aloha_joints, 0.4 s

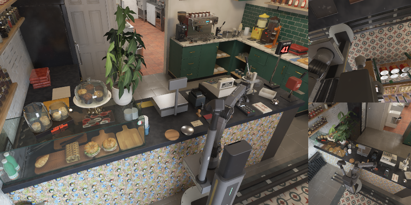R joints 55 8 -8 76 1 96 -63, 260 -375 248, 0 0 -100, 0 -100 0, 40. Torso joints 422. Base. Camera -797 834 1256, 77 -30 -57, -36 -93 0
[0.963, 0.142, -0.139, 1.325, 0.020, 1.675, -1.099, 1.00, 0.422, 0.000, 0.000, 0.000]

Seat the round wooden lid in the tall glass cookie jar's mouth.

[0.960, 0.134, -0.137, 1.333, 0.017, 1.674, -1.094, 1.00, 0.422, 0.000, 0.012, 0.000]
